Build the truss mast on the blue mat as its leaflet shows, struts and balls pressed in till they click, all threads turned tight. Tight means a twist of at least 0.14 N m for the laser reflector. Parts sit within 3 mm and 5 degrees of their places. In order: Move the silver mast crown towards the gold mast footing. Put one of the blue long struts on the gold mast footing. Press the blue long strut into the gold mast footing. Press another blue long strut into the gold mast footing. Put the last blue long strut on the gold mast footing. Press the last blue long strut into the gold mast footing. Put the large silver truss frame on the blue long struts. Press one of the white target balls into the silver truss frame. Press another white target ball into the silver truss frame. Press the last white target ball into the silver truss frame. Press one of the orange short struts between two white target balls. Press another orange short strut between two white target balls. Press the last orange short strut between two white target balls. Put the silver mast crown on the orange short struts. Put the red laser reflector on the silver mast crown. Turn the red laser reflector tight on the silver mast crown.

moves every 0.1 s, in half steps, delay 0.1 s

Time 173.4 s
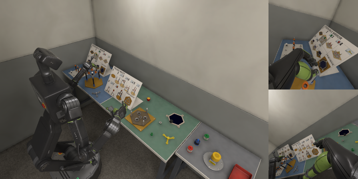C538 R477690444453530583587500549096t515488623i521606624m504606625r487607622l472604602e434737385 L403734643552566554573498431009t515467624i524446625m506440625r490458559l478460554e350743555

L496498500498500500500
hold
hold
L498500500498500498500
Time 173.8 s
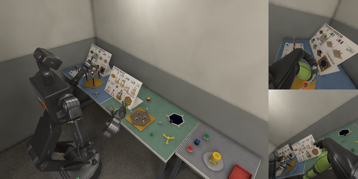C538 R477690444453530583587500549096t515488623i521606624m504606625r487607622l472604602e434737385 L402734643552567553573498431009t515467624i524446625m506440625r490458559l478460554e350743555

L498502500496500498500
L498510500
L496518502
L496514500
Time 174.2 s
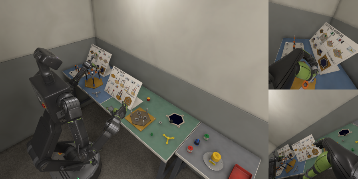C538 R477690444453530583587500549096t515488623i521606624m504606625r487607622l472604602e434737385 L403736643553567552573496431009t515467624i524446625m506440625r490458559l478460554e350744554

Lt499494498m500504498
L498500500
hold
Lt499493498i499502499m500505498
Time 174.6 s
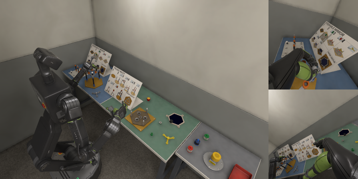C538 R477690444453530583587500549096t515488623i521606624m504606625r487607622l472604602e434737385 L402738643553567552573496431009t515467624i524446625m506440625r490458559l478460554e350744554

Lt500487497i499505499m500508497
L500500500t501483495i498506498m500510496r500499498l501499499
L500506500l501499498
L498512500t501483494i498506497r499499498
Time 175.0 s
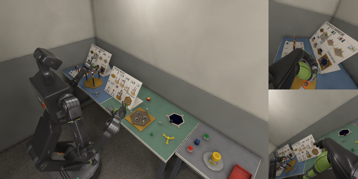C538 R477690444453530583587500549096t515488623i521606624m504606625r487607622l472604602e434737385 L403738643553567552573496431007t515466624i523447625m506440625r490458558l479459553e350744554

L498518500r499500498
L498522500l500500499
L498526500
L500528500t499484495m499511496r500499499
